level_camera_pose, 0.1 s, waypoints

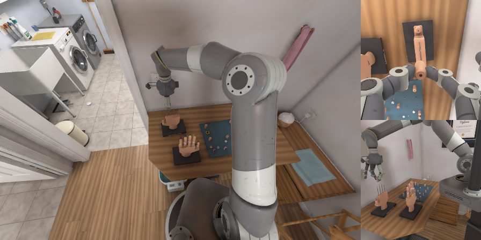R -73 578 550, 0 100 4, -7 -4 100, 12, tips 0 -19 175, 30 95 176, 0 15 177, -30 95 176. Base. Head 20 54. Camera 879, 0 81 59, 100 0 0
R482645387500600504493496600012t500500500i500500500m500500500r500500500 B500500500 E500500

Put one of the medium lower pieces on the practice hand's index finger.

R478649387500600504493496600000t500512496i500501500m500481492 E499500
